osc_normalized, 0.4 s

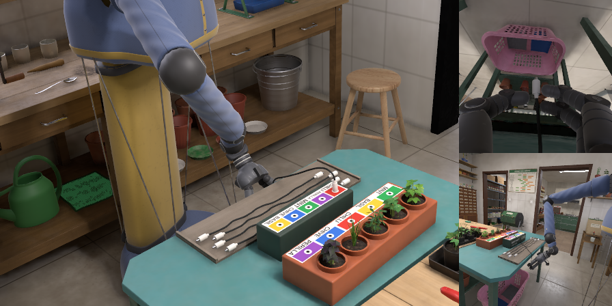R 603 -269 674, 65 -19 -73, 25 97 -2, 18, tips 0 -22 159, 15 19 160, -15 19 160. Base. Camera 1501 -1843 1878, -49 73 -47, 85 52 -7

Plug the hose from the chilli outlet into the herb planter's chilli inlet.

[0.000, 0.000, 0.000, 0.000, 0.000, 0.000, 0.93, 0.000, 0.020, 0.001, 0.000, -0.034, 0.000, 0.000, -0.034, 0.000, 0.000, 0.000, 0.000]
